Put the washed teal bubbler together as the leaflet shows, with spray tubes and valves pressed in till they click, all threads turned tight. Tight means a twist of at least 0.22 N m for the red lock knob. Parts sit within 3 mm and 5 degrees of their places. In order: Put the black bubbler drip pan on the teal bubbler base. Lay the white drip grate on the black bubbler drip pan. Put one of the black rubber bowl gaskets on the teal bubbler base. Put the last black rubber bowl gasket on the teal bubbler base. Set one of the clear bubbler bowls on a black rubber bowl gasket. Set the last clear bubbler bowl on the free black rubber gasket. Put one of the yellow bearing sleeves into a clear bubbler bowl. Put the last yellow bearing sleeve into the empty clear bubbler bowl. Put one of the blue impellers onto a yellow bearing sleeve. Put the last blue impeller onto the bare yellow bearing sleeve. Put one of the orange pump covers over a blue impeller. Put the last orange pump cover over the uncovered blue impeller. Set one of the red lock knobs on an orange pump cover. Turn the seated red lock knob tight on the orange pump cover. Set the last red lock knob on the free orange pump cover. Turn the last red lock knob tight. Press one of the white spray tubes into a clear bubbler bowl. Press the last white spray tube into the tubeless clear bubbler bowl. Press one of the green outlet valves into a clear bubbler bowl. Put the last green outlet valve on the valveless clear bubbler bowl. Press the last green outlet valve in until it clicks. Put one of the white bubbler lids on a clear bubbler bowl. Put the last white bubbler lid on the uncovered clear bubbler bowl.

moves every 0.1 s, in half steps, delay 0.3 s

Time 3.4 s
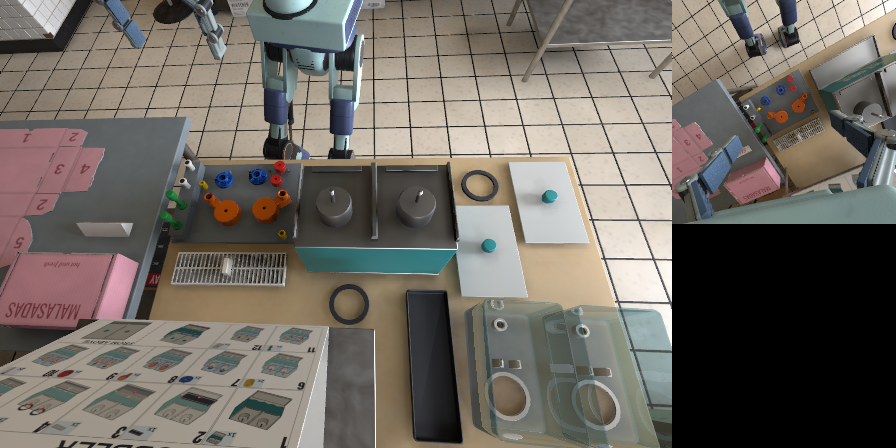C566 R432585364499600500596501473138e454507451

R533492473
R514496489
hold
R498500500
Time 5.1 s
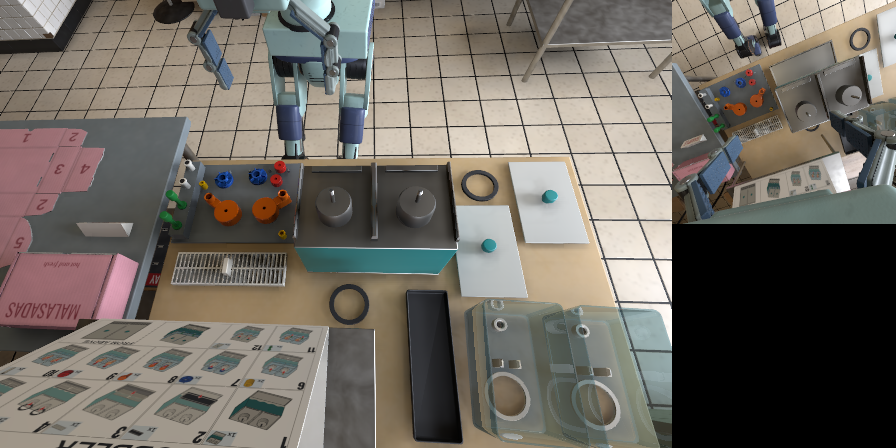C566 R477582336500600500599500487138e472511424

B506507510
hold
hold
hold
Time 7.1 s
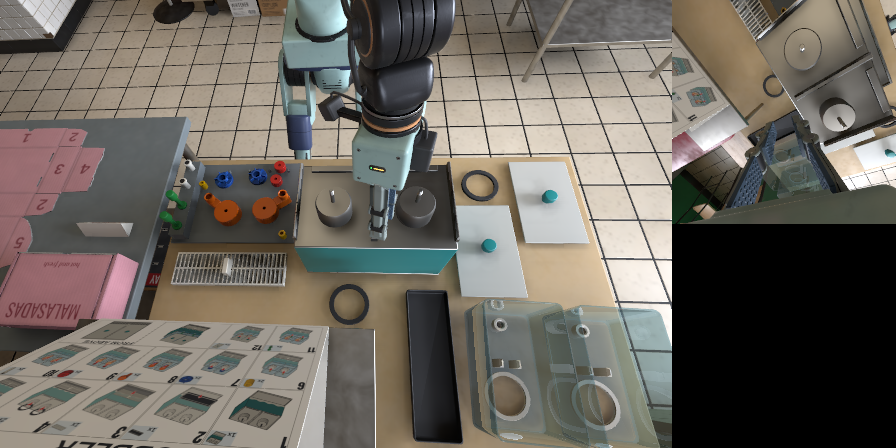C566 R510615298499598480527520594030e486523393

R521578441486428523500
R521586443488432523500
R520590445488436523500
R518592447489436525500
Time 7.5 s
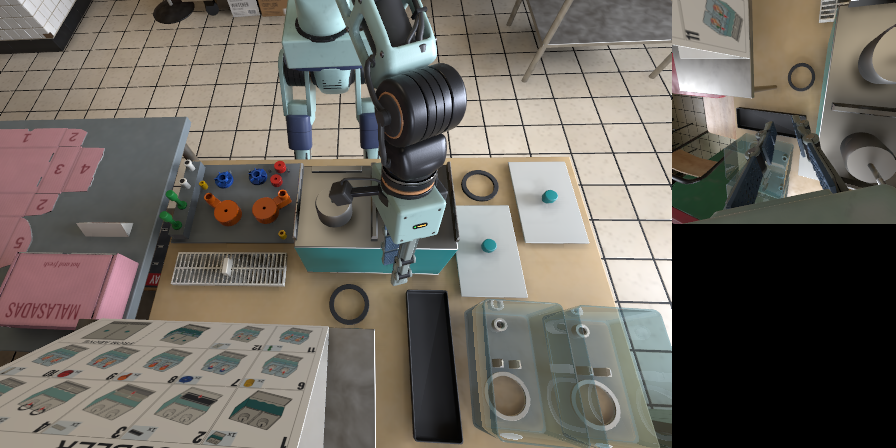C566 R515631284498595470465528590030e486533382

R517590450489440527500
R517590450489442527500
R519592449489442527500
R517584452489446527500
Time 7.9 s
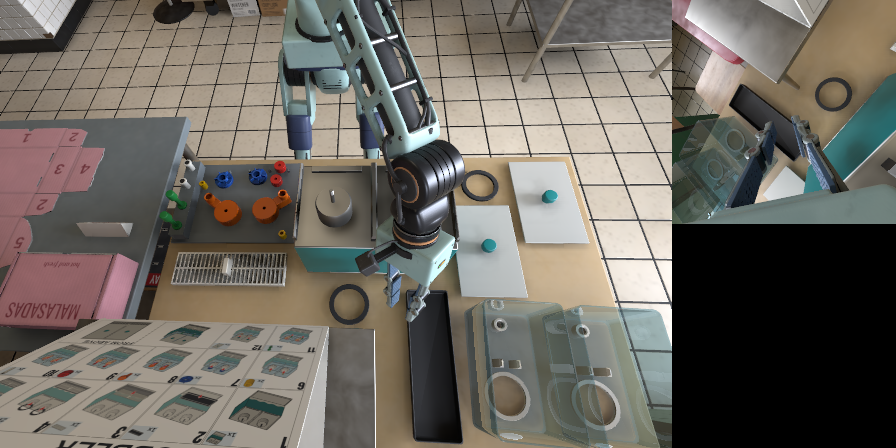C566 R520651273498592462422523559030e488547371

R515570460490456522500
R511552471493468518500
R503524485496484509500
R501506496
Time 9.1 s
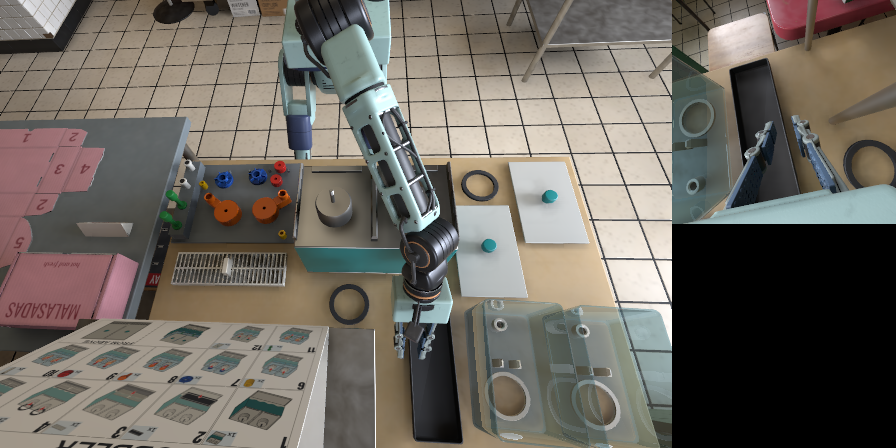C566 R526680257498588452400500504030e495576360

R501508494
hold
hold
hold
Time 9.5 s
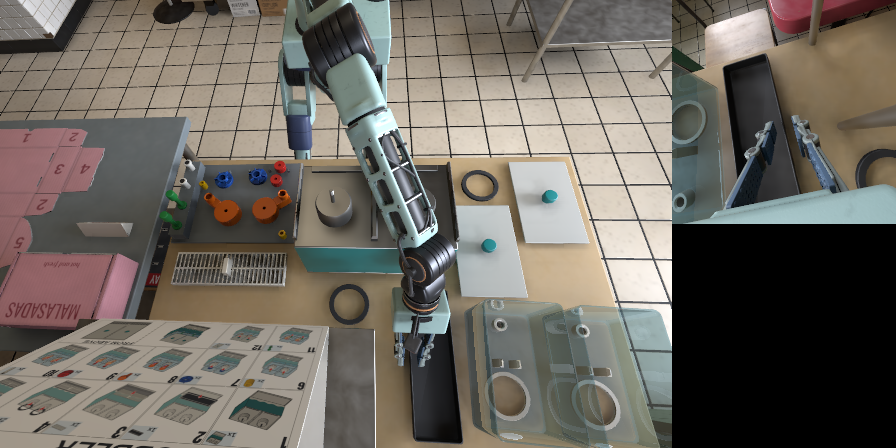C566 R526687253499588452400501503030e496585359

R500500500500500500470
hold
hold
hold
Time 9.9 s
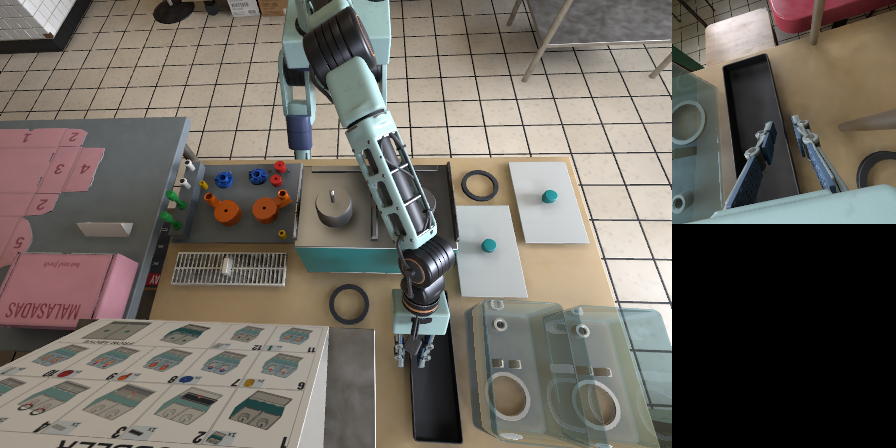C566 R526687253499588452400501503030e496586359

hold
hold
hold
hold
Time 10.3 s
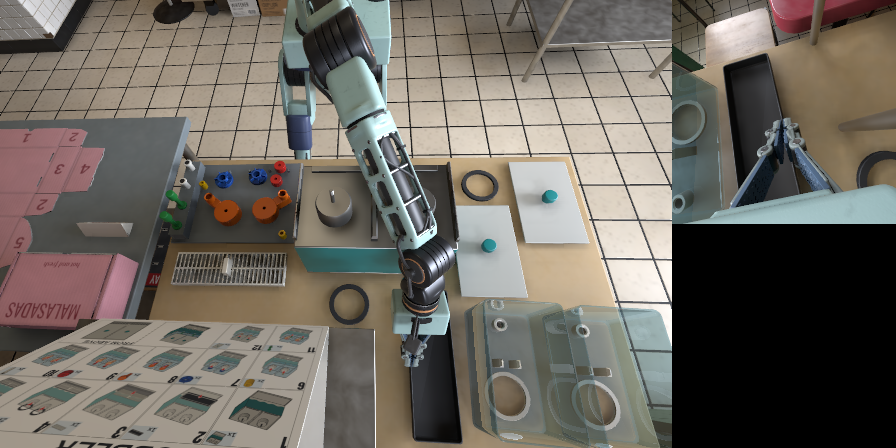C566 R526687253499588452400501503002e496586359

R500478502500502500500
R501454506
R502424510500502500500
R503404514502504498500
R503388516504506497500
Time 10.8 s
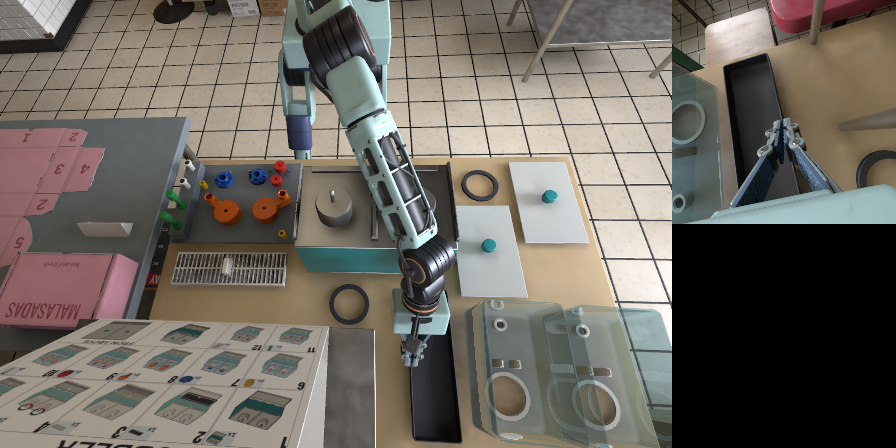C566 R526687253499588452400501503002e496584359

R505384515504506499500
R503384516502506500500
R505384517502506498500
R503386518504506497500
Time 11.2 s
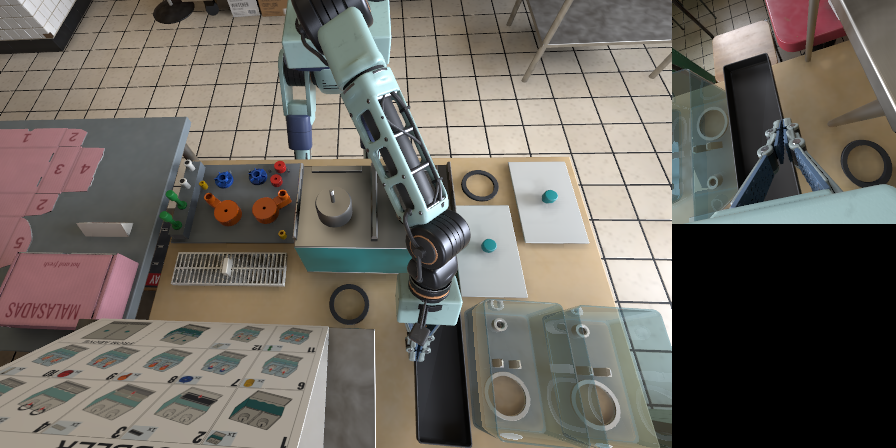C566 R527666256498588452400501507002e494569362

R504396520504506499500
R508416531504510499500
R514436548504516497500
R520454571507526496500
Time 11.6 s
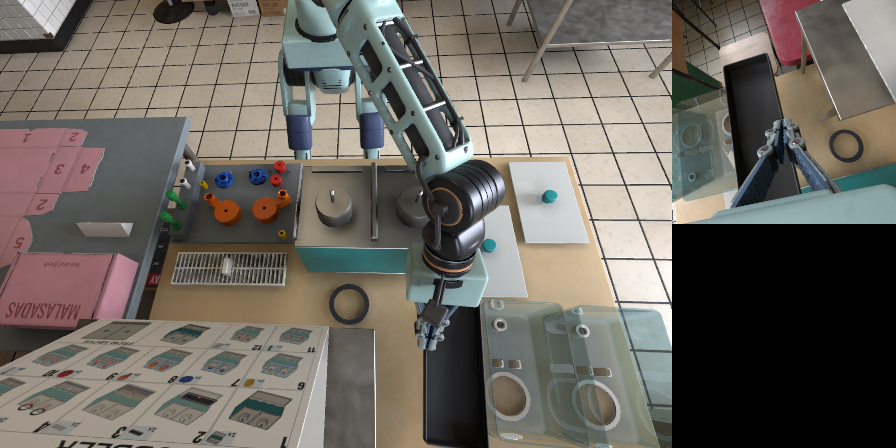C566 R527641260497589454401502511002e492554368

R524460593509534496500
R527466605509538496500
R526466611510540498500e516448550
R520464614510542498500
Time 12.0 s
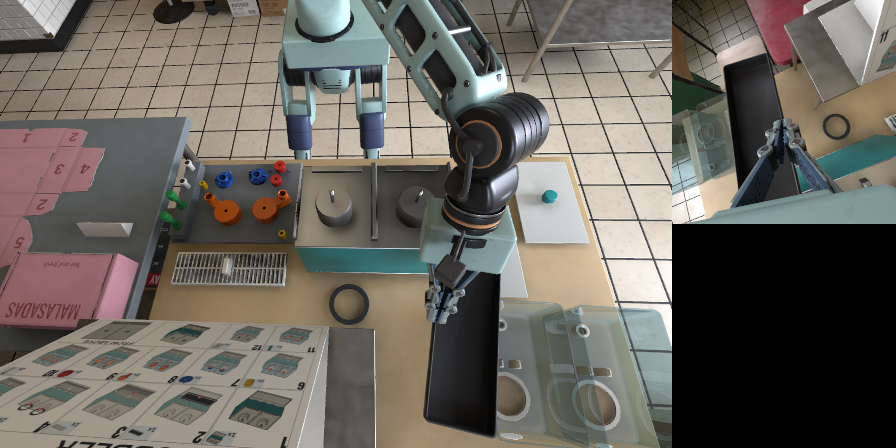C566 R530626270493590458403503524002e494543375

R512464614508542498500
R506464615508542500500
R498466613506540501500
R490470616507542503500
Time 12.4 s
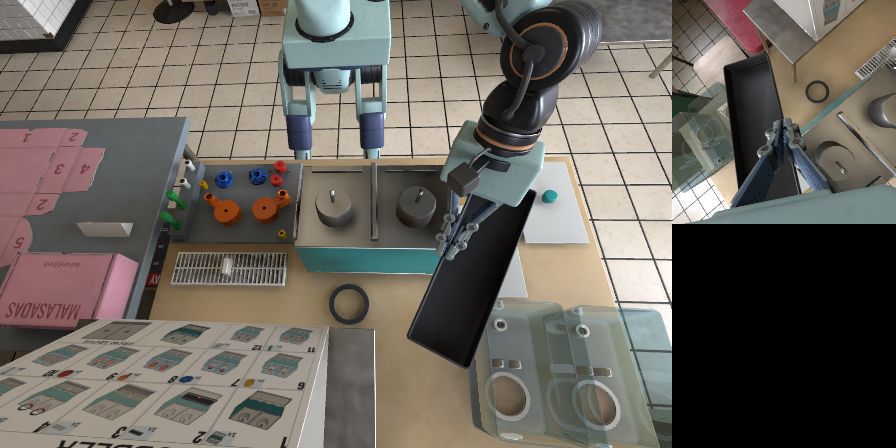C566 R535619293484593466414504551002e497530386

R483474620505544503500
R475480619503544506500
R466486619503544506500
R458488620503544506500
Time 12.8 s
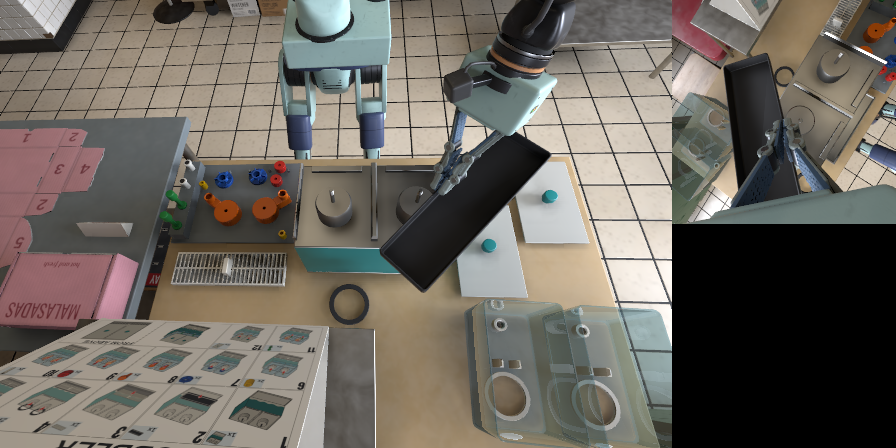C566 R535611318475594476433501575002e499520400

R454490617502542508500
R454502609500538508500
R458520596500534508500
R459548590500532508500
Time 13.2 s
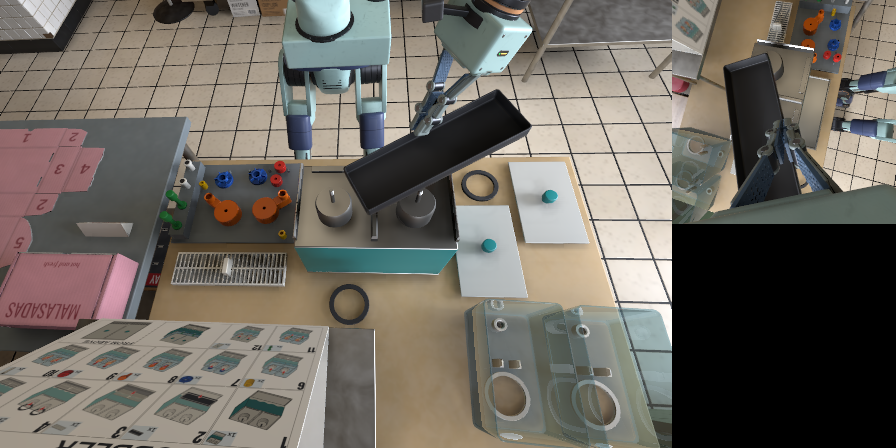C566 R529608341467593485458499591002e497512415

R462572585500530508500
R468580574498524509500
R473584558497520507500
R482594534498514502500
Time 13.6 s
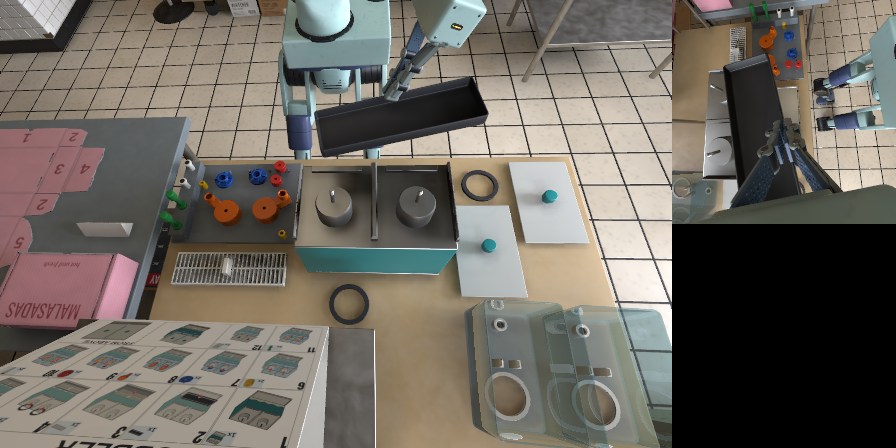C566 R519610364459591494484499599002e494508426

R490604512500506502500
R499610496500502500500
R502616487
R499614484
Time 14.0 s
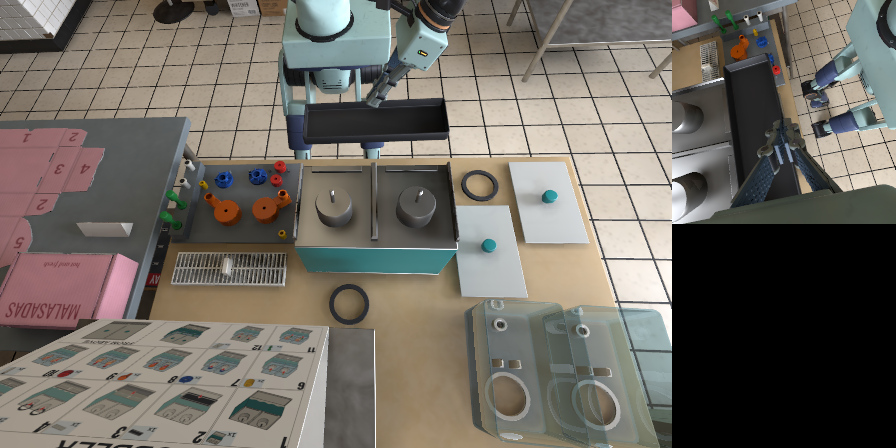C566 R512632379453588501502500600002e497510422

R499610484498500498500
R502592487
R502578489
R500560490
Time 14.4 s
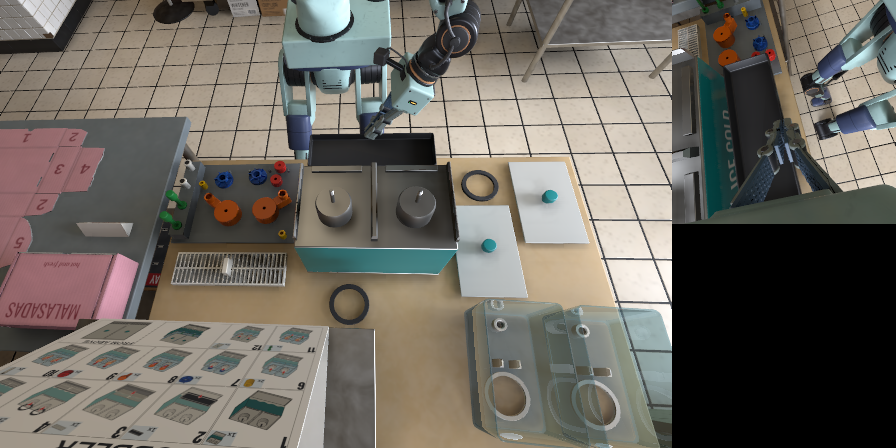C566 R511657377453588502503500600002e507520402

R500548492
R499526496
R500506500
hold
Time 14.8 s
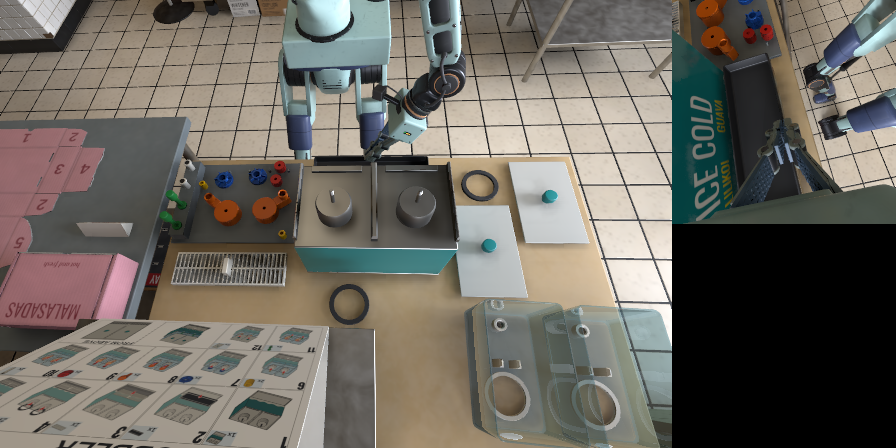C566 R511675375453588502504500600002e515532391

hold
R502506491500502502500
R506514487
R504516489
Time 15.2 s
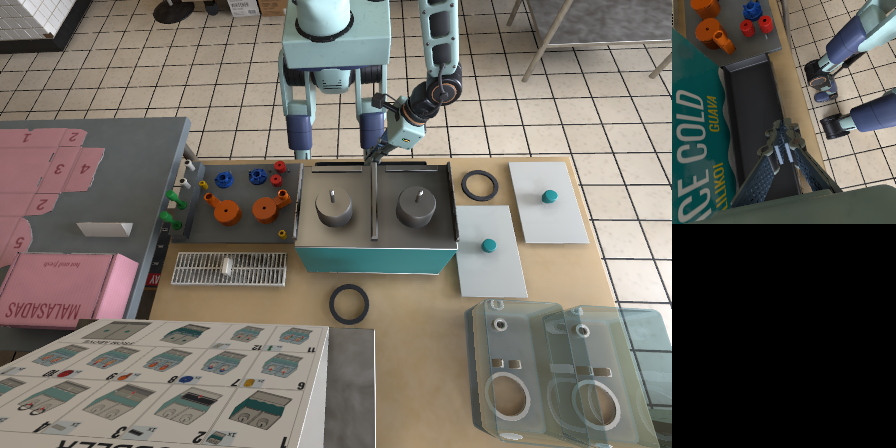C566 R511679375453588501504500600002e516534389

R501516496
R502514500498500498500
R500514500
R500508500
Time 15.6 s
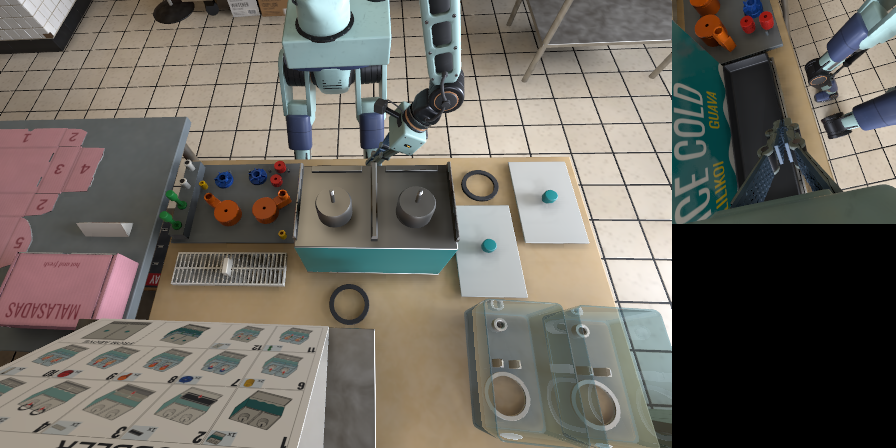C566 R512681373452588502504500600002e517537387

hold
hold
R500506500500500500512
hold
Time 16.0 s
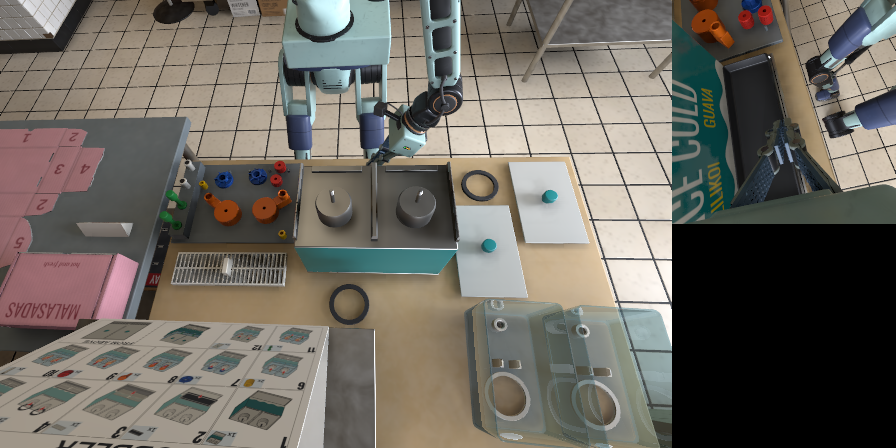C566 R512683373453588501504501600002e519539387

hold
hold
hold
hold
R499474496500502500520
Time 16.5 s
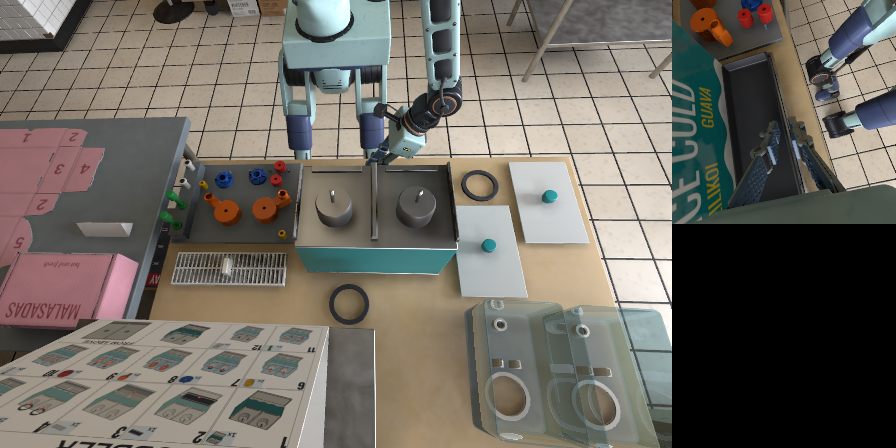C566 R512684373453588502504501600018e519539386

R498446492500504498500
R499420484495506497500
R498402478493508497500
R499390474493512497500
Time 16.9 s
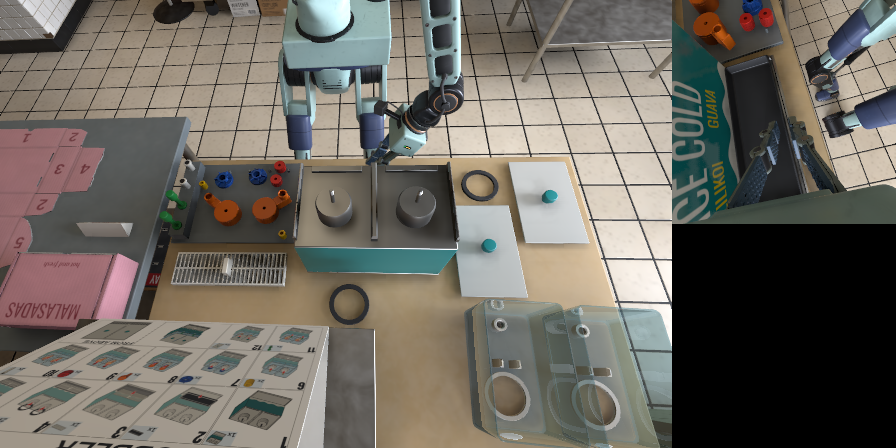C566 R512682372453588502505501600019e518538387

R499388472495514497500
R500390467495514495500
R499392464493514495500
R499400462491516496500
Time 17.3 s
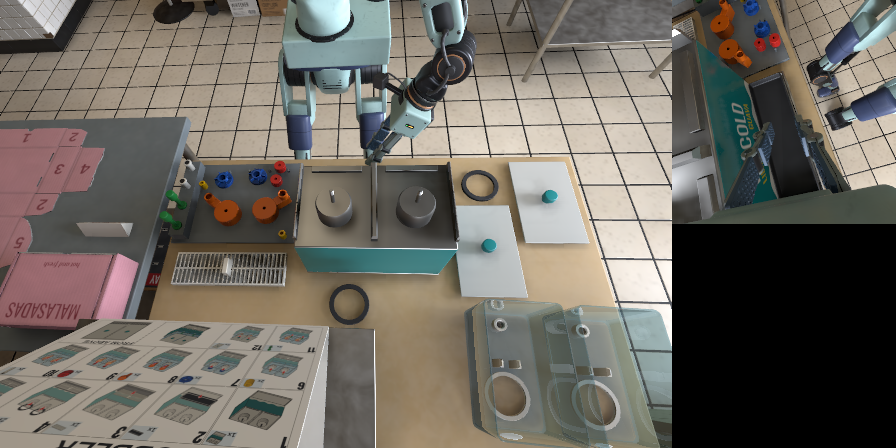C566 R512658367456590500512506599038e507524398

R499412453489520494500
R497434431486528491500
R493452412484536489500
R486462399481542485500
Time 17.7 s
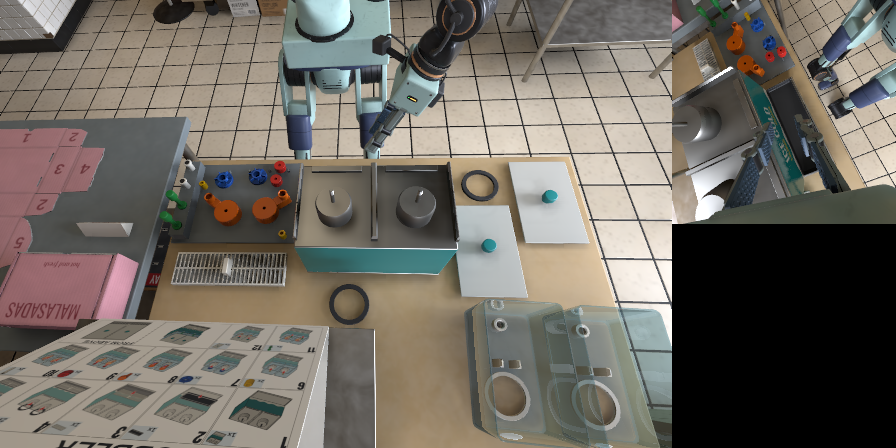C566 R512638360459591500522510597038e498514410

R479464392478546484500
R470464392478550482500
R465468395480548482500
R463486407484542483500
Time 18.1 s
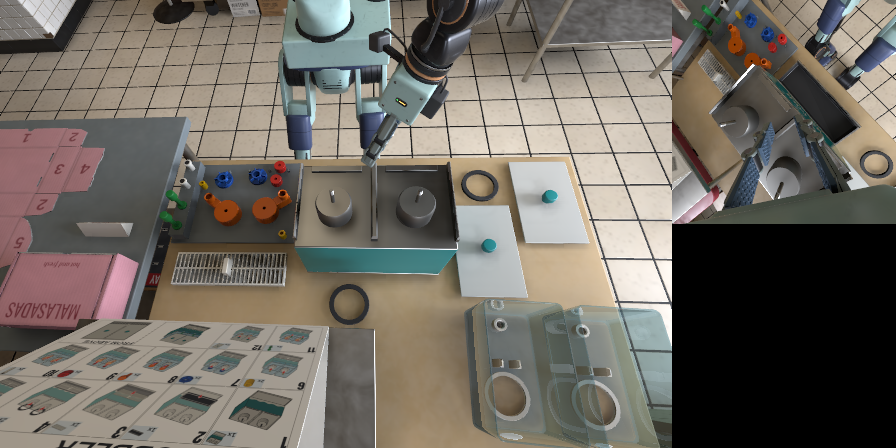C566 R510625339469595498551519584038e495514409

R462510420487538484500
R458538421487540484500
R452558422487542484500
R446570421489542484500
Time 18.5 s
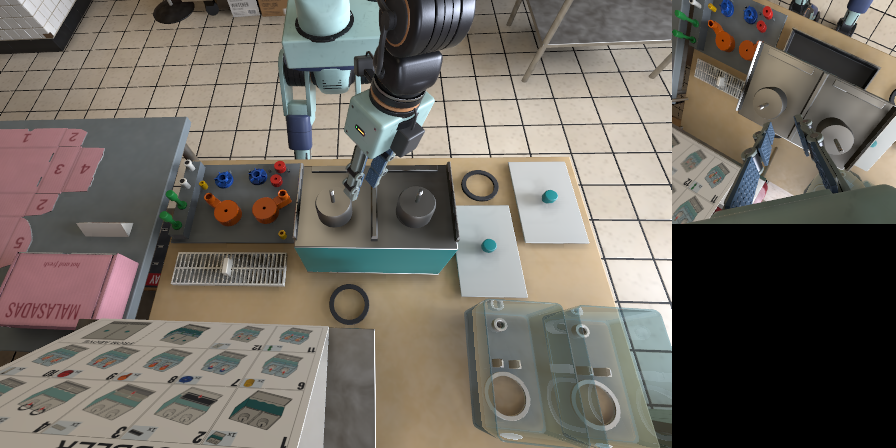C566 R502620318481598495579519558038e492518401

R442572424488542482500
R439570428490542482500
R440566434492540481500
R453554446493532485500
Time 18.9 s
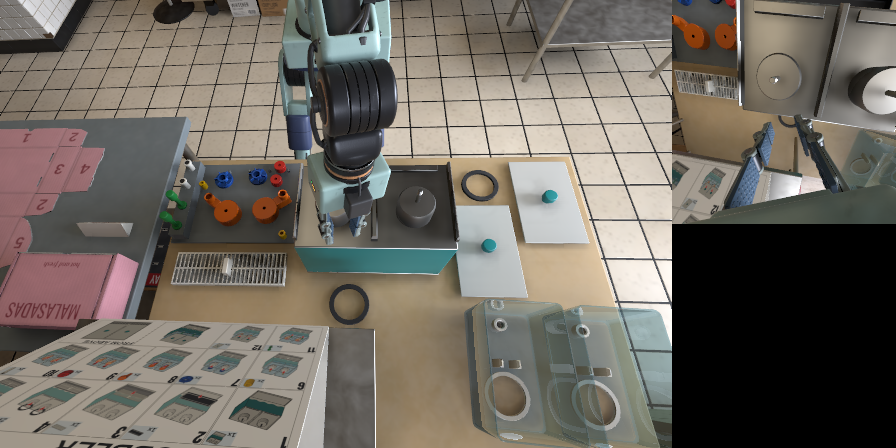C566 R491632301490599492595512529038e487527389

R464540462494524491500
R482520481497512494500
hold
R500500500498500500500
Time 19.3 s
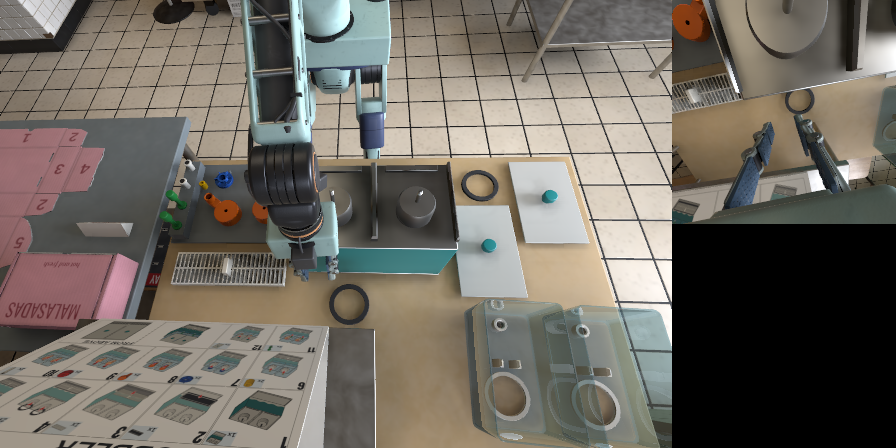C566 R479645288500599489600500502038e479539377

hold
hold
hold
B499497500
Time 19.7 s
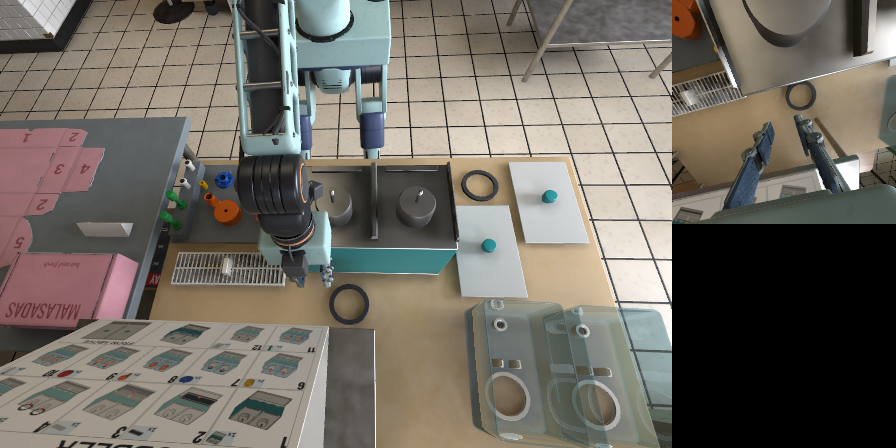C566 R478647286501599487600499498038e478541375

B497493500
B496488500
B495483499
R500500500 B493478499
B491474499
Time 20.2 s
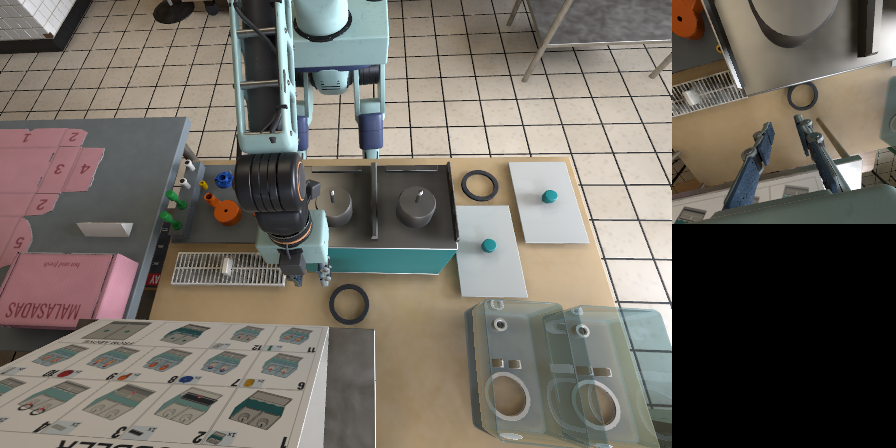C566 R476647287501599487600499499038e477541376

B490471500
B490469500
B489466499
B488465499
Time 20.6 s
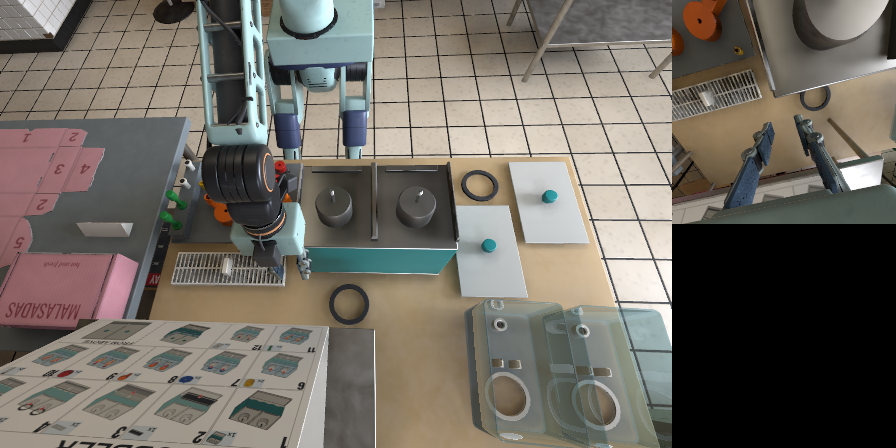C566 R467647290501599487600499498038e467541379

B488464499
B488463500
B488464500
B489465499
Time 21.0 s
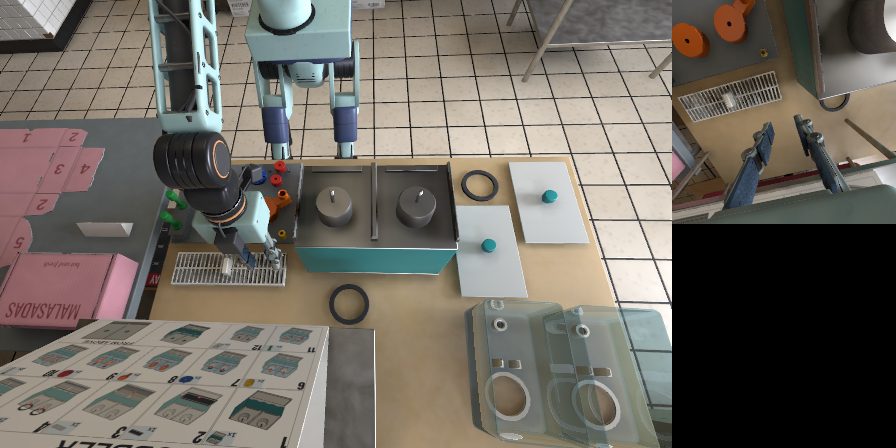C566 R451647296501599487600499498038e453541385

B489466499
B490468499
B491472499
B492476500
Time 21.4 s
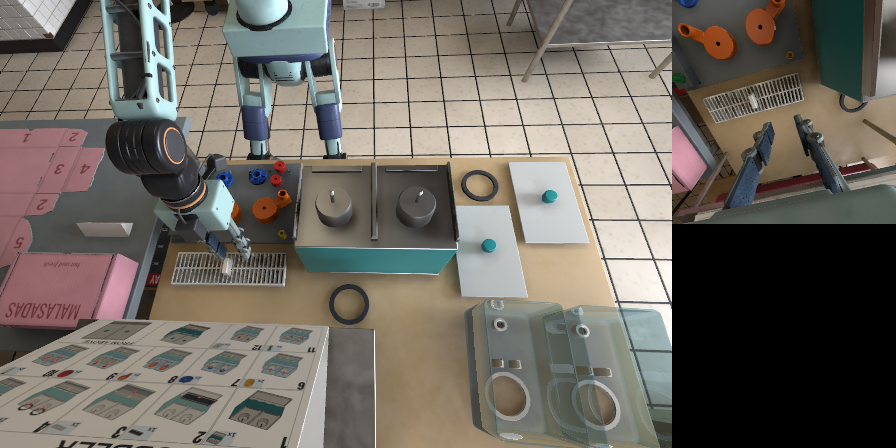C566 R437647301501599487600499498038e437541391

B493480500
B494484500
B496488499
B498493500
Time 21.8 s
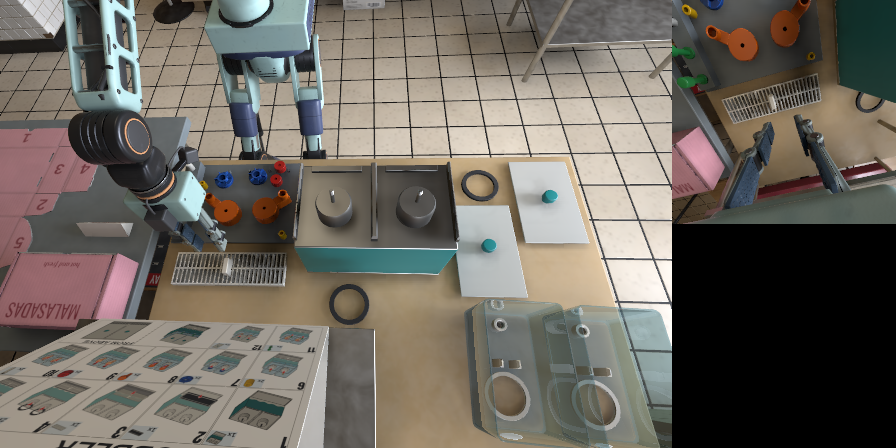C566 R423647306501599487600499498038e424541395

hold
hold
hold
hold
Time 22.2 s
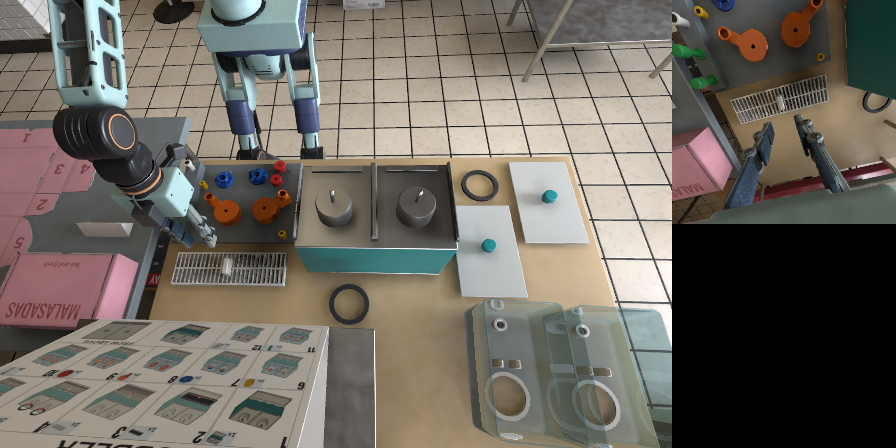C566 R418647308501599487600499498038e419541397

R498518500
R498538500
R498560500
R496576501500502502500
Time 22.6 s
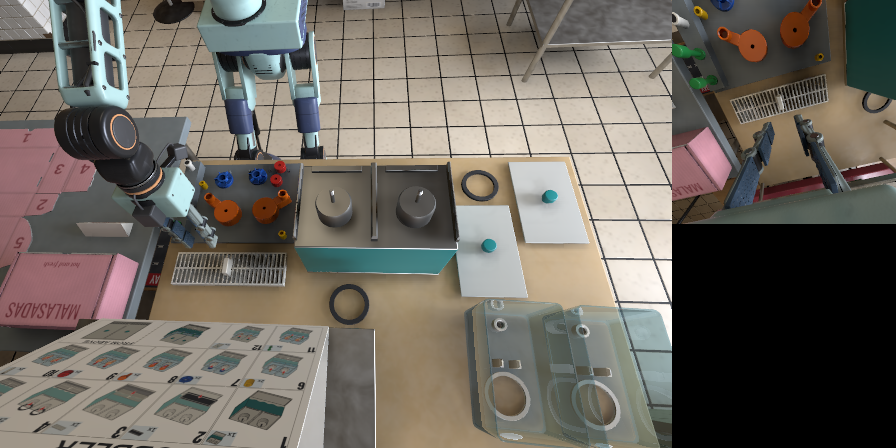C566 R419647308501599487600499498038e419541397

R496586501
R496584499
R496566501
R498544500
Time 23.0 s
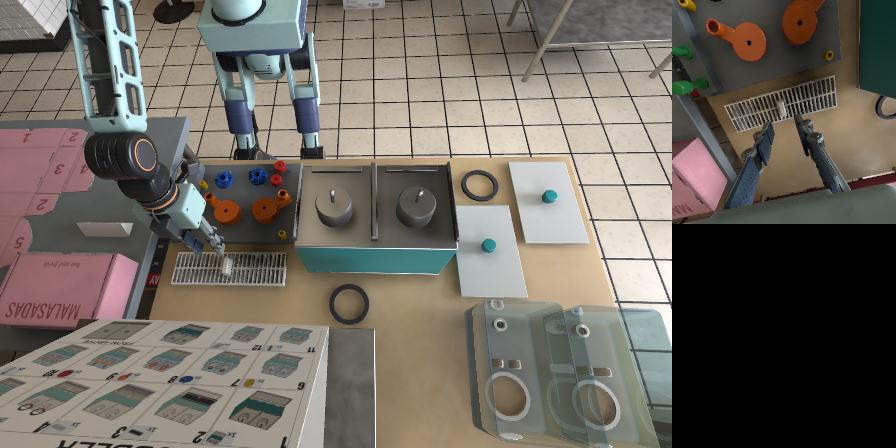C566 R418659308500599488600500497038e419546394

R500522500
hold
hold
hold
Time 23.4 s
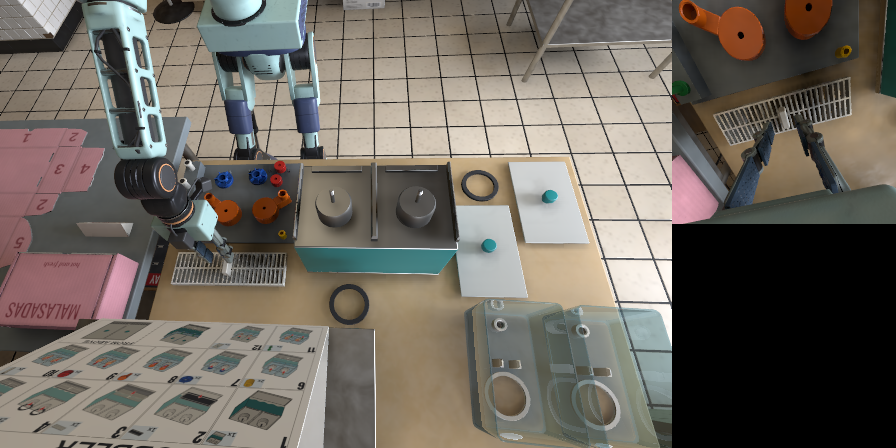C566 R417674308500599488600500497038e419554389

R500518498498500500500
R499538494
R498546492
R499540494
R499532496
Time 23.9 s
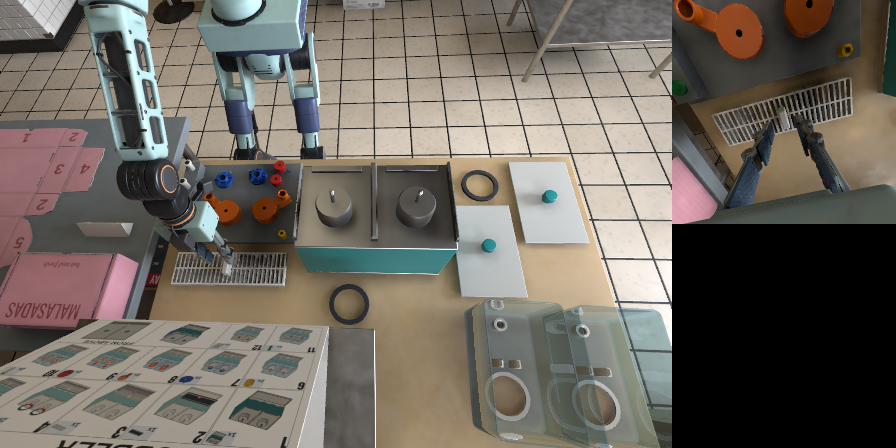C566 R417675308500599487600500497038e419555389

R499522496
R500510498
hold
hold
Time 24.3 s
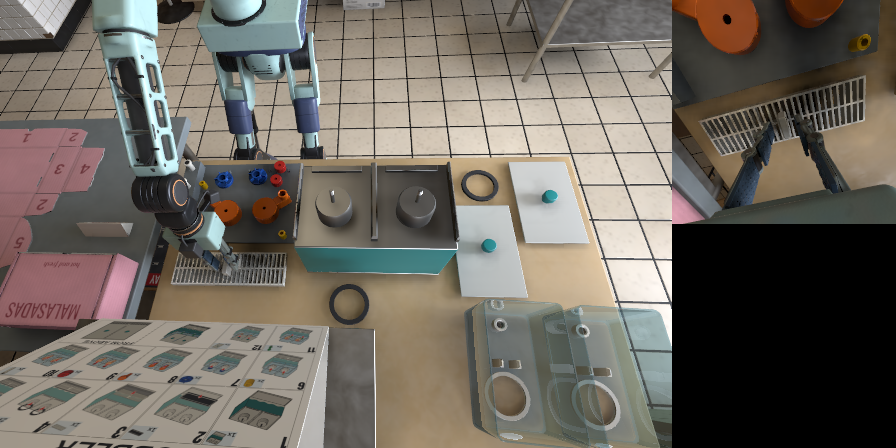C566 R417684307500599487600500497038e419561386

R500500500
R500500500500500500462
hold
hold
hold
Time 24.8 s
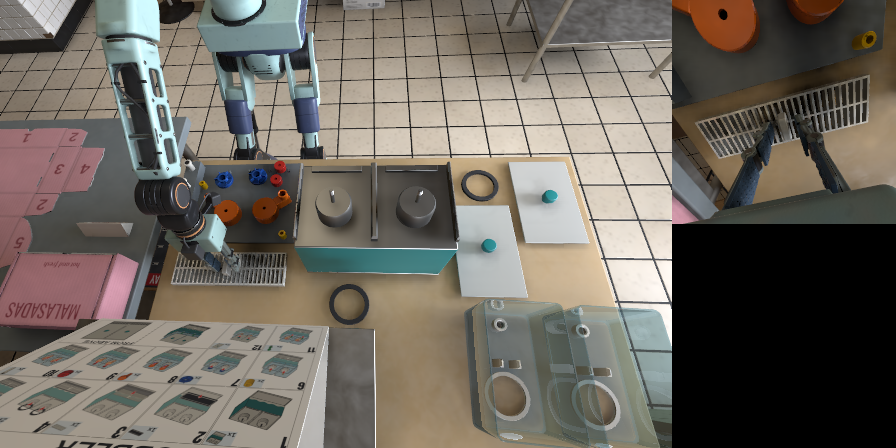C566 R417686306500599487600500497038e419562386

hold
hold
hold
hold
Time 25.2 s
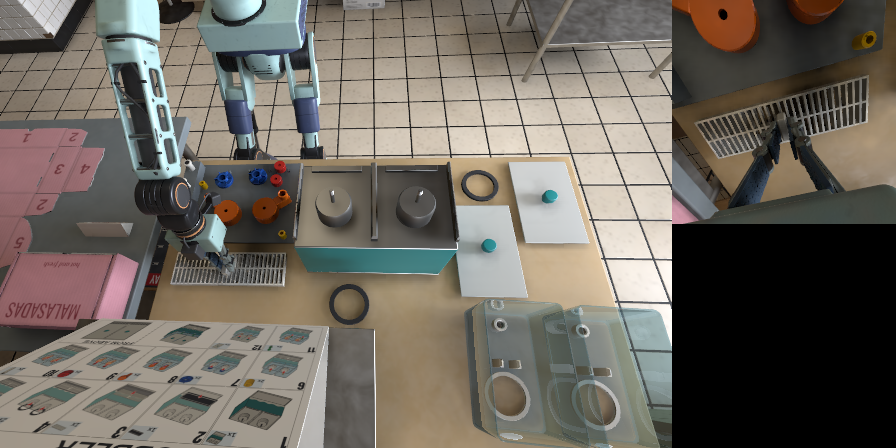C566 R417686306500599487600500497014e419562386

R501480504
R504456507
R507428517
R510412529
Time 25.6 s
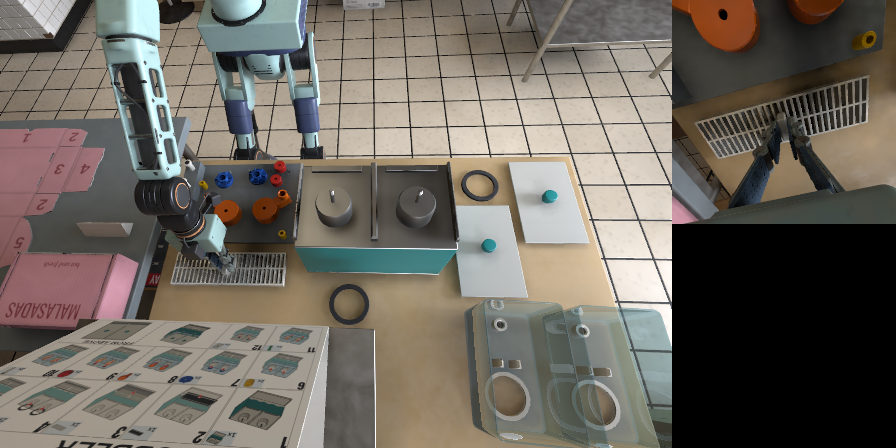C566 R417686306500599487600500497013e419562386

R514396538500500500500
R516392542
R519394543500500500500
R521394545
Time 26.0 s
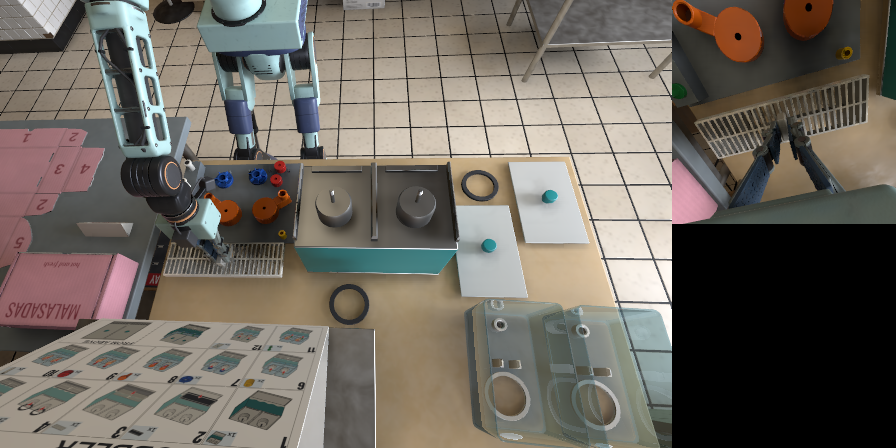C566 R418672310500599486600500497013e419551391

R525394546
R530398547500500500500
R534410546
R538422548
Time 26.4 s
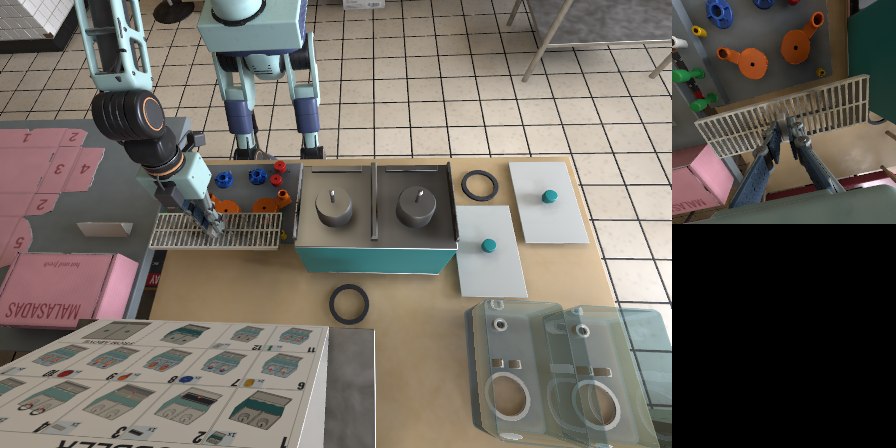C566 R421652318500599485600500497013e422532405

R553444553500500500500
R571462561
R586476563498500500500
R595484559
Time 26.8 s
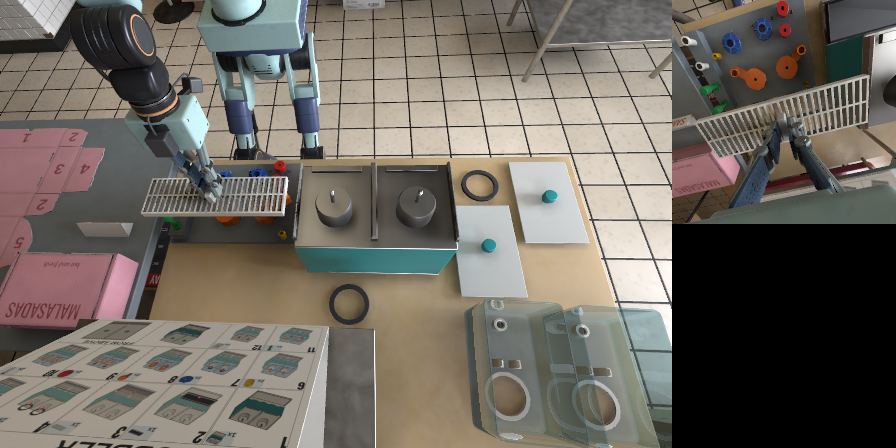C566 R429629330499599484600500497013e425520419

R602494553498502500500
R607502546
R608506542498500500500
R612508539
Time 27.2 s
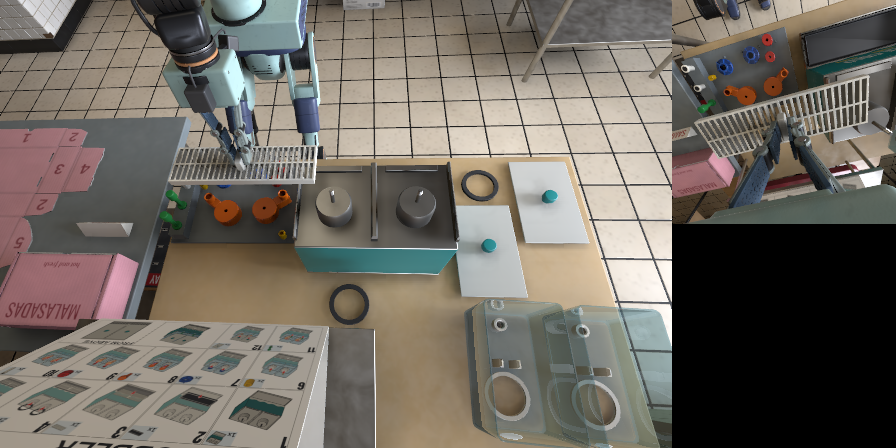C566 R447623343499598482600500497013e431513432

R612508541498500498500
R610508543498500498500
R614508549498500498500
R609510548
